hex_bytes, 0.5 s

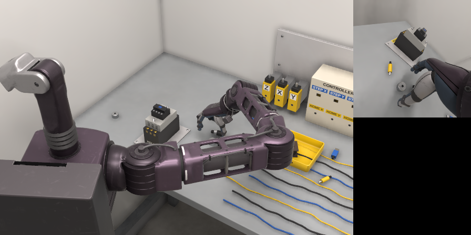R 69 992 1142, 0 100 0, -82 0 58, 73, tips 12 -3 105, 20 81 105, 5 84 105, -9 34 56, -18 33 51. Base. Camera 1042, -3 63 77, 100 4 0

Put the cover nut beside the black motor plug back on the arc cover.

8057F799C8008008006F98018478067FF7B68037FF79F801800800800800800800800800800
